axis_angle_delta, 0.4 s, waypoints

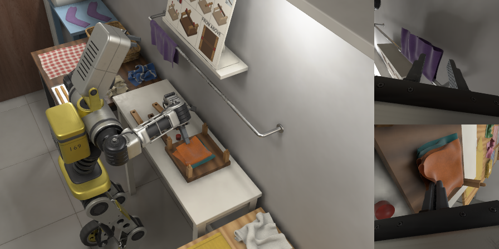R 429 -78 55, -1 -75 -66, -1 -66 75, 2. L 447 483 268, 70 -71 0, 71 70 0, 44. Base. Camera -246 -1232 1485, 36 61 -70, 87 -49 1

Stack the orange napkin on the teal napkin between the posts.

right position: 0.0 0.0 0.1; rotation: 0.40 0.90 0.16 0.3; gripper: 2.0
left position: 0.0 0.0 0.0
base: 0.0 0.0 0.0
